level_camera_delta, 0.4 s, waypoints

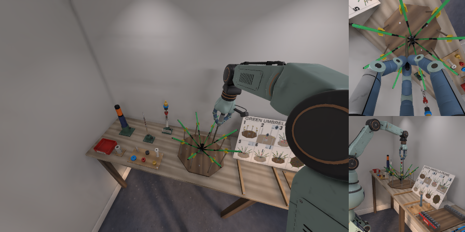R 232 425 426, 0 100 -1, -99 0 -11, 2, tips 0 -9 147, 9 4 147, -8 4 147. Base. Camera 740, 0 67 75, 100 0 0

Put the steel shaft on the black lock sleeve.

R452513515500490500498t500509496i486493492m514493492 B500500500
